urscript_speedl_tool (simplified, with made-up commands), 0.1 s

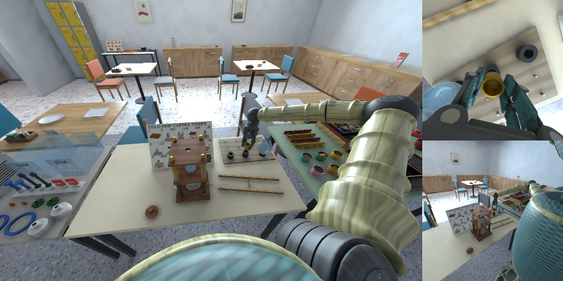R 249 651 707, -1 100 1, -78 -1 63, 40. Base. Head -27 41. Camera 773, 0 65 76, 100 0 0

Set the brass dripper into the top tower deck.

speedl(in_tool([0.001, -0.001, -0.008, 0.00, 0.00, 0.00]), a=5)
rq_move(179)
set_base([0.000, 0.000, 0.00])
set_head([0.00, 0.00])
